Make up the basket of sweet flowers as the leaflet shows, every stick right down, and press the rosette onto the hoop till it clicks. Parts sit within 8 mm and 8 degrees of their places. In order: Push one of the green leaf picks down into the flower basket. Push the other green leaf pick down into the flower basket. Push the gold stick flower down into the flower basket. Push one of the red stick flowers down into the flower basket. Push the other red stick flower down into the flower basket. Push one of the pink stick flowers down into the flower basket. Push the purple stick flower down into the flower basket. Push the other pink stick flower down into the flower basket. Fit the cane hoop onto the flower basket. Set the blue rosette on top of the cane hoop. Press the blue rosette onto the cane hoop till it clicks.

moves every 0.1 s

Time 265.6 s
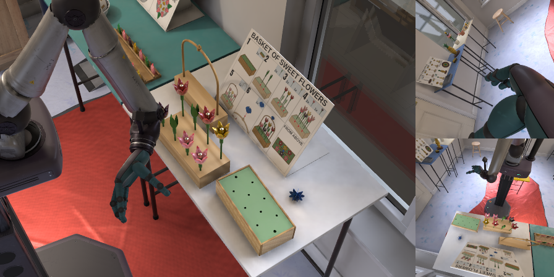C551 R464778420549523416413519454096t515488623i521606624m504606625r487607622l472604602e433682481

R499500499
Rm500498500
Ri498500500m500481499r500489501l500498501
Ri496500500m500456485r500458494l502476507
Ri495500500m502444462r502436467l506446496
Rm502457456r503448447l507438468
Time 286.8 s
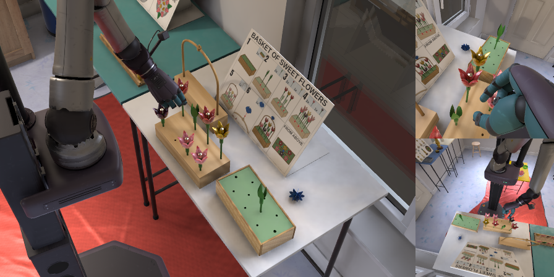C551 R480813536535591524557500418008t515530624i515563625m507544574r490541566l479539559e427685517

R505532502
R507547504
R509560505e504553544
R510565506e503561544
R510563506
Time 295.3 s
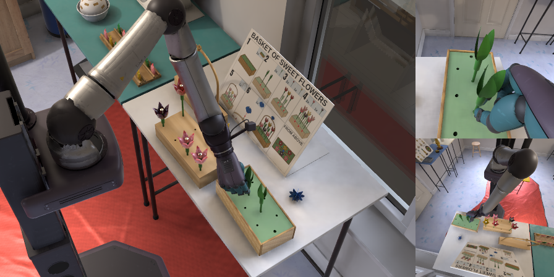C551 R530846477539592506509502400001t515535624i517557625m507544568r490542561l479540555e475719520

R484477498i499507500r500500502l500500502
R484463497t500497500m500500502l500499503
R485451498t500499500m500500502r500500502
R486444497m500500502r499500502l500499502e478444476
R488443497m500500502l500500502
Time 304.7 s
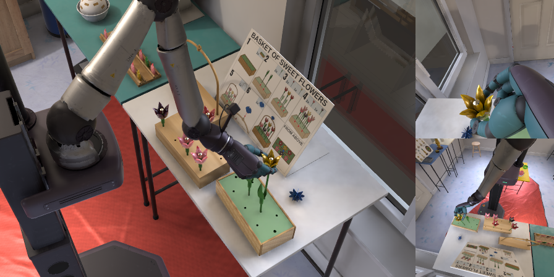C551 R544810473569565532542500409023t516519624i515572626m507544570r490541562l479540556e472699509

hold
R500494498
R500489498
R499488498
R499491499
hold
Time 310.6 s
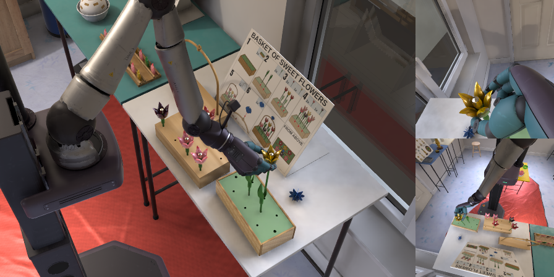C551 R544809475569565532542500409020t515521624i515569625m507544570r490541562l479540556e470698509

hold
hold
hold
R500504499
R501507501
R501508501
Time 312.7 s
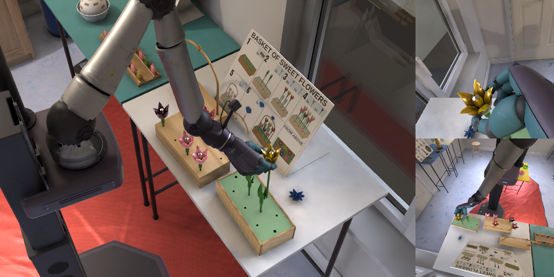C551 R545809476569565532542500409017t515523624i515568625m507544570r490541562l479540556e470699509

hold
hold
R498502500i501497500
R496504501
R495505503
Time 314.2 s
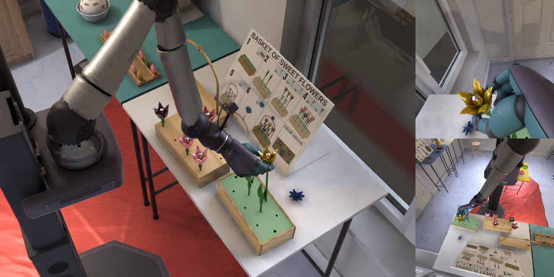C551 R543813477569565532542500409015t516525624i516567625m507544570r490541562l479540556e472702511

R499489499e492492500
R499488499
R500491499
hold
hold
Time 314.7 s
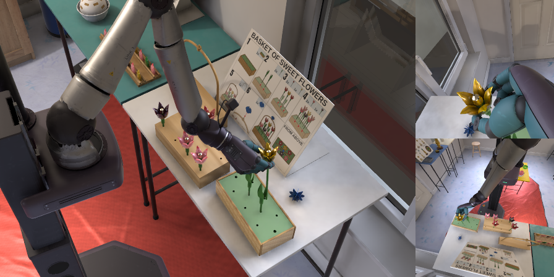C551 R543810477569565532542500409015t516525624i516567625m507544570r490541562l479540556e469699511

hold
hold
R498502501
R497505504
R496506507
R496505507
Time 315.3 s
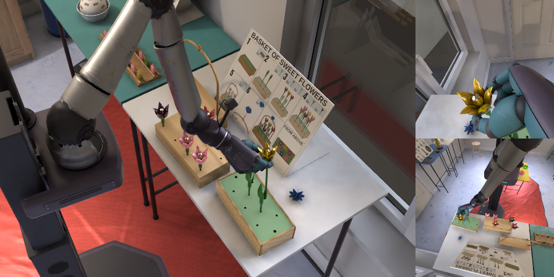C551 R542811479569564532542500409015t516525624i516567625m507544570r490541562l479540556e469700512

R497504505
R498504502
R499506500
R499507499
R499506499
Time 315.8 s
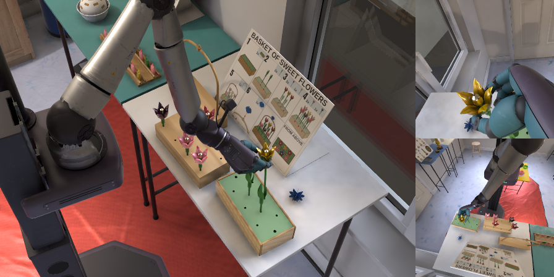C551 R542814480569564532542500409015t516525624i516567625m507544570r490541562l479540556e469702514

hold
hold
hold
hold
R500493499
R500488499
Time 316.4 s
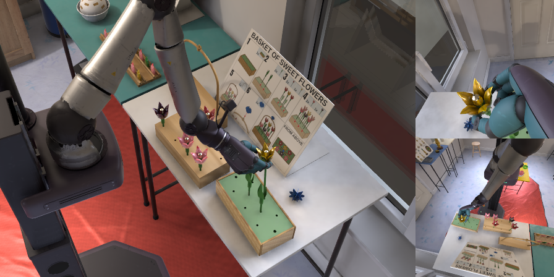C551 R542814480569565532542500409015t516525624i516567625m507544570r490541562l479540556e470703514

R499488499
R499491499
hold
hold
hold
hold
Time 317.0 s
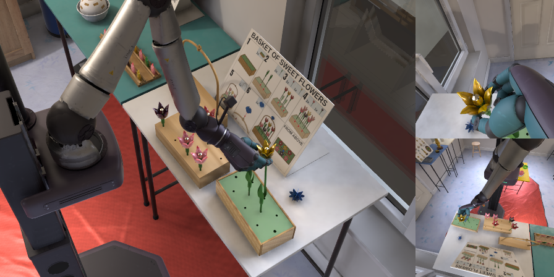C551 R542811480569565532542500409015t516525624i516567625m507544570r490541562l479540556e468700513

R499503500
R500508501
R500511501
R500512500
R499508499
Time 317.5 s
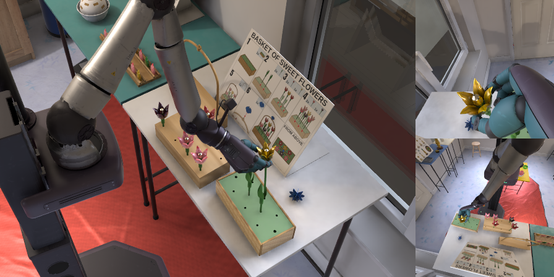C551 R542814481569565532542500409015t516525624i516567625m507544570r490541562l479540556e469702514

hold
Rt501502500i500497500
hold
hold
R500500499t501503500i500497499
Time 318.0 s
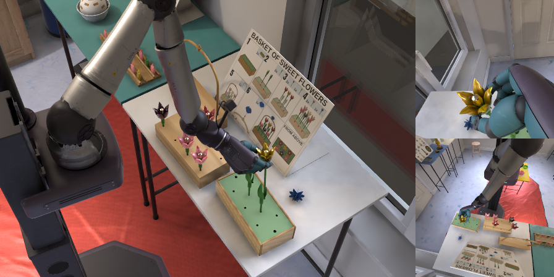C551 R542815481569565532542500409015t516525624i515566626m507544570r490541562l479540556e470704514

R500497499
R500491499
R499488498
R499489498
Rt499501500i500498500
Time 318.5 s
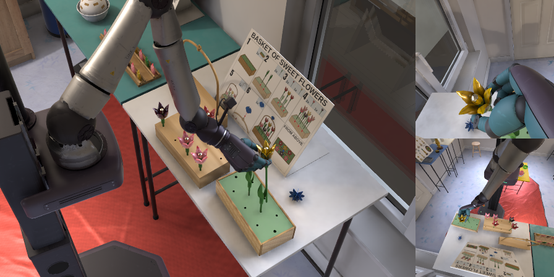C551 R542812481569565532542500409013t517527624i515565625m507544570r490541562l479540556e468701513

hold
Ri500497500
Rt499502500
Rt500503499
Rt500504499
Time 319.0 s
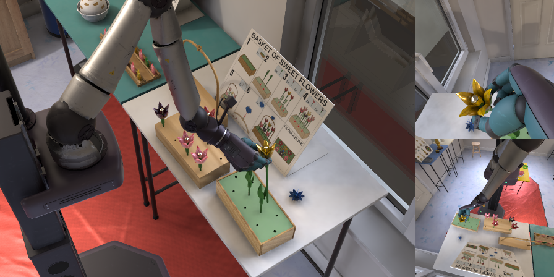C551 R542812481569565532542500409012t515526624i515564625m507544570r490541562l479540556e468700513

R499498499t501504499i500497499
R498494502501500500500
R497488505502500500500e489489499
R494476511505500501500e478475493
R492463516508500502500e467462485
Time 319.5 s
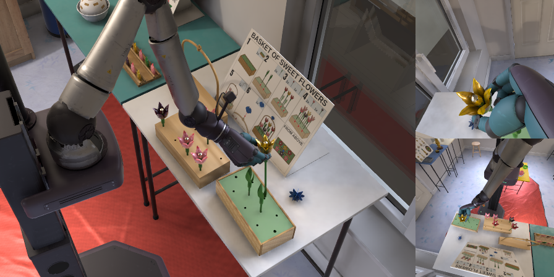C551 R541807483569564534542503409012t516527624i515564625m507544570r490541562l479540556e465697512

R491452516510500503500
R492446511512500503500
R496447500512500503500
R502453489512500503500
R507466478510499503500
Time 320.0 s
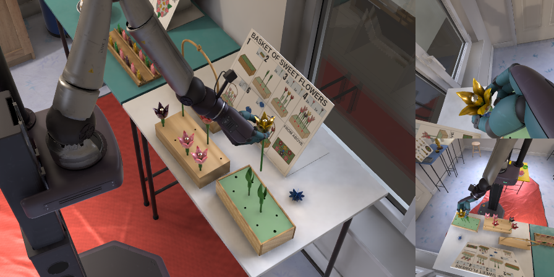C551 R539786486566561544541519411012t516527624i515564625m507544570r490541562l479540556e450677497

R510479471509499502500
R511495469508500502500
R510507471507500501500
R506512479505500501500
R503512488
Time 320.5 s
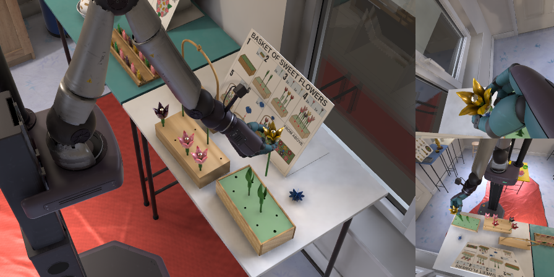C551 R543786475565558550541529414012t516527624i515564625m507544570r490541562l479540556e455673481

R500508494
R499505497501500500500
R499503498
hold
hold
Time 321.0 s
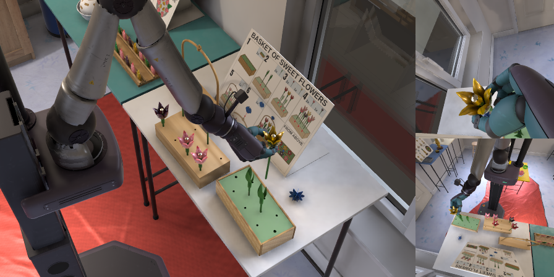C551 R544788474564557551541530414012t516527624i515564625m507544570r490541562l479540556e458674480

hold
R500523499
R500546499
R501560499e556542515
R501558499
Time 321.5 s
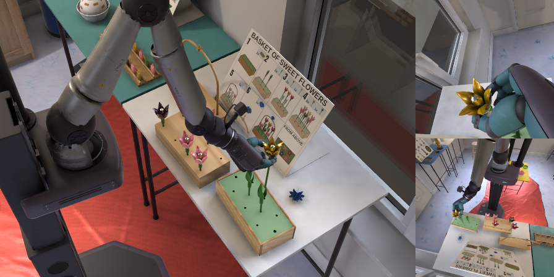C551 R544802474564557551541530414012t516527624i515564625m507544570r490541562l479540556e469682482

R500545499
R499532498
R499518498
R499510498
R499507499
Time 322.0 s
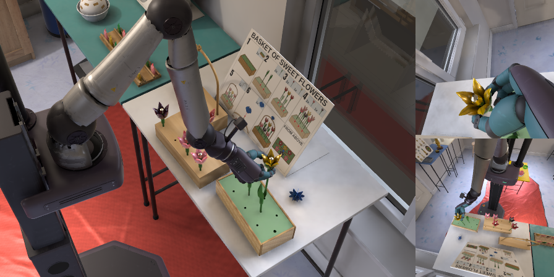C551 R544813474564557551541530414012t516527624i515564625m507544570r490541562l479540556e480692485

R499507499
R500506499
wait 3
R499499500
hold
R498503500
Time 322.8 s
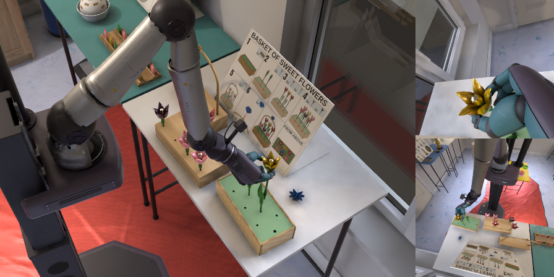C551 R544815474564557551541530414012t516527624i515564625m507544570r490541562l479540556e482694485

R496509501499500498500
R496513501
R497511501499500498500
R498507500498500499500t500501500i500499500
R498503500496500499500t501500500i500499500
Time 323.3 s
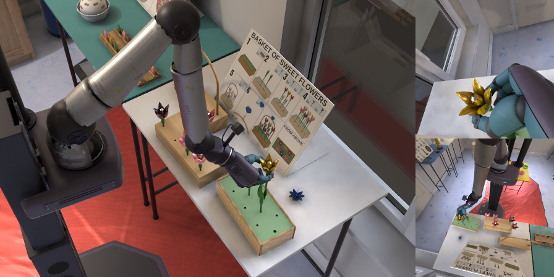C551 R544819475565557550542528414012t516527624i515564625m507544570r490541562l479540556e485699488

R498501500492500498500t500498500i500502500
R499500500487500497500t500496500i500504500
R499500499484500496500t499489500i500513500m500500501r500500501l500500501
R499501499482500496500t499491500m500500502r500500502
R499501498484500496500l500500502e491517535
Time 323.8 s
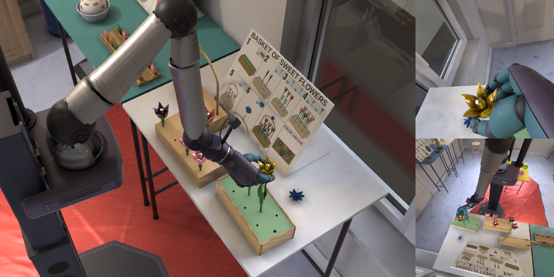C551 R543820474568562540543511410026t515518624i515575625m507544571r490541563l479540557e482703498

R499501497488500497500m500500503r500500502
Rl500499501
Rr500499501l500499501
Rm500500501r500499501
hold
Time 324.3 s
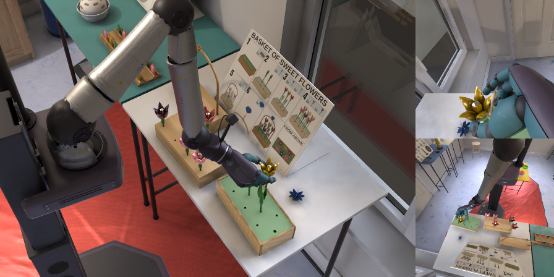C551 R543820474569564533543500410030t515516624i515577625m507543574r490540566l479539559e481706505

hold
R498500499t500491500i500510500
R497500498
R494498497t500492500
R491495495
R489487494
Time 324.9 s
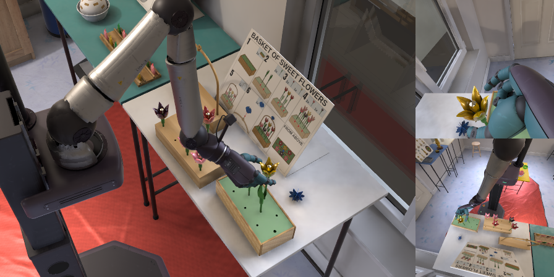C551 R542819473569564533543500410044t515507624i515587625m507543574r490540566l479539559e481706505

R488479494
R491475495
R493477496
R496484497
hold
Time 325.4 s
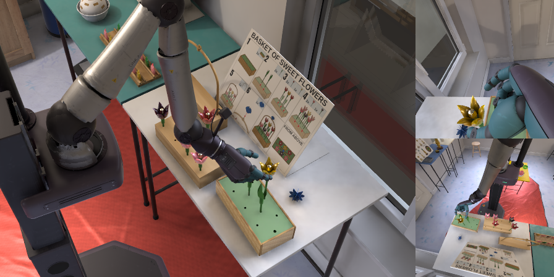C551 R539811471569564533543500410044t515506624i515587625m507543574r490540566l479539559e476698502

R499497499
hold
hold
R494497504500501500500
R488495510500503500500
R477492523500506499500e472494525
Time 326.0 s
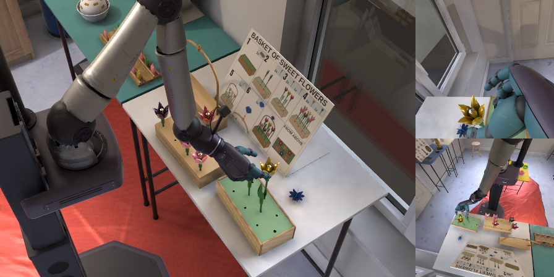C551 R538810472569564533542500409044t515506624i515587625m507543574r490540566l479539559e474696503

R468491535500509498500e460493534
R461493546500511497500e451494539
R456496553501514497500
R455500557501516497500
R454502559501517497500
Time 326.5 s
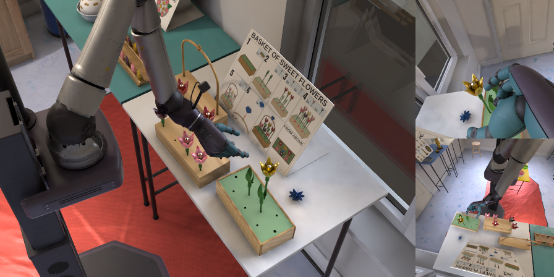C551 R525807488576561523529500404044t515506624i515587625m507543574r490540566l479539559e455694516

R454505560501518497500
R454507560501518497500
R455509559501518497500
R457509558500516498500
R461509552500514498500
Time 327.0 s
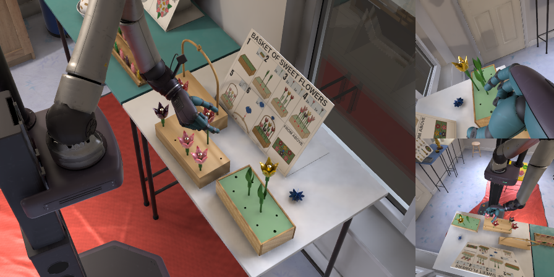C551 R505810515582557502503500400044t515506624i515587625m507543574r490540566l479539559e446698525

R467508544500511499500
R475506533500508499500
R484504522
R491502511
hold
